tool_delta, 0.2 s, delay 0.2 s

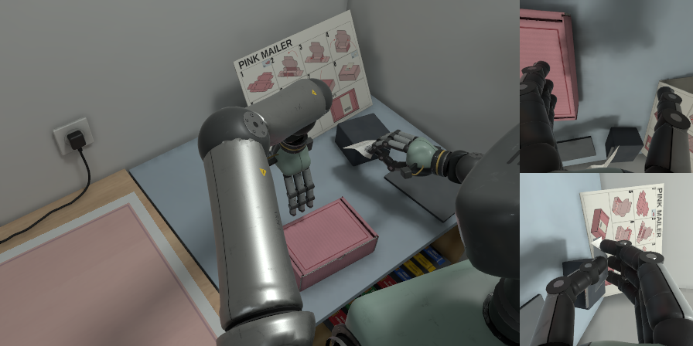R 295 895 894, -74 31 60, -15 -94 30, 0, tips 0 -8 144, 23 2 145, 0 7 146, -23 3 146. L 62 909 796, -6 99 12, -50 -14 85, 126, tips 0 76 145, 23 -74 147, 0 -74 147, -23 -74 147. Base. Camera 1059, 0 74 67, 100 0 0

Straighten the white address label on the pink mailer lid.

R596486497500505498500t500503499i500500500m500496498r500499500 L500500500t500500500i500501500m500500500r500500500 B500500500
